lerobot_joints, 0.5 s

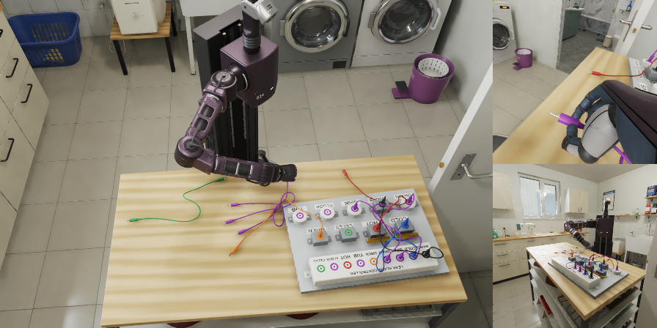R joints 87 68 -107 113 125 -43 -25, 376 -142 55, -39 29 -87, 56 83 2, 2, tips 14 28 90, 15 47 91, 6 38 53, -8 34 48, -18 33 44. Torso joints 674. Base. Camera 1045 -914 1427, -46 40 -79, 68 73 -3
{"j1.pos": 86.7, "j2.pos": 68.1, "j3.pos": -107.3, "j4.pos": 113.4, "j5.pos": 125.2, "j6.pos": -42.6, "j7.pos": -24.9, "grip.pos": 2, "thumb_x.pos": 14.3, "thumb_y.pos": 28.1, "thumb_z.pos": 90.2, "index_x.pos": 15.5, "index_y.pos": 47.2, "index_z.pos": 91.3, "middle_x.pos": 5.7, "middle_y.pos": 37.5, "middle_z.pos": 53.1, "ring_x.pos": -8.1, "ring_y.pos": 34.1, "ring_z.pos": 48.4, "little_x.pos": -18.0, "little_y.pos": 33.5, "little_z.pos": 43.6, "t1.pos": 674.0, "forward.pos": 0.0, "left.pos": 0.0, "turn_left.pos": 0.0}

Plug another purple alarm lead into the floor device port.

{"j1.pos": 96.7, "j2.pos": 59.5, "j3.pos": -115.7, "j4.pos": 120.2, "j5.pos": 103.3, "j6.pos": -22.7, "j7.pos": 21.9, "grip.pos": 0, "thumb_x.pos": 15.4, "thumb_y.pos": 37.1, "thumb_z.pos": 86.2, "index_x.pos": 16.9, "index_y.pos": 40.2, "index_z.pos": 87.7, "middle_x.pos": 5.7, "middle_y.pos": 38.0, "middle_z.pos": 52.2, "ring_x.pos": -8.5, "ring_y.pos": 35.7, "ring_z.pos": 46.8, "little_x.pos": -17.8, "little_y.pos": 34.0, "little_z.pos": 43.2, "t1.pos": 674.5, "forward.pos": 0.0, "left.pos": 0.0, "turn_left.pos": 0.0}
